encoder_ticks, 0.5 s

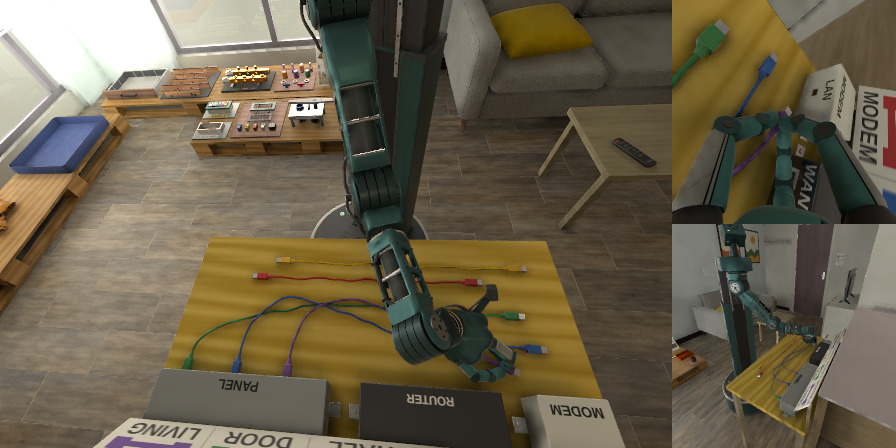R joints -46 39 53 42 -104 -4, 344 509 41, -13 77 -62, 80 45 39, 5, tips 0 -16 151, 2 1 149, -13 7 152. Torso joints 568. Base. Camera 574 367 684, -42 -39 -82, -57 82 -10
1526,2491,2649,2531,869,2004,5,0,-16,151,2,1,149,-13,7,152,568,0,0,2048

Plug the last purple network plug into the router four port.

1561,2267,3145,2570,868,2364,0,0,-5,146,-3,-3,146,0,-2,144,568,0,0,2048
